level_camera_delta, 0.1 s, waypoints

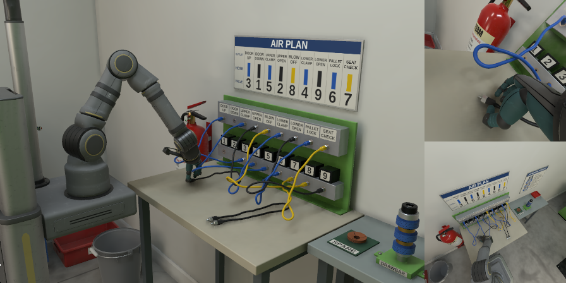R -74 562 1418, -13 99 6, 48 1 88, 13, tips 14 21 91, 14 58 91, 5 37 63. Base. Camera 1426, 0 28 96, 100 0 0

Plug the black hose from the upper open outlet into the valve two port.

R500508500500500499501t500500500i500500501m500500500 B500501500
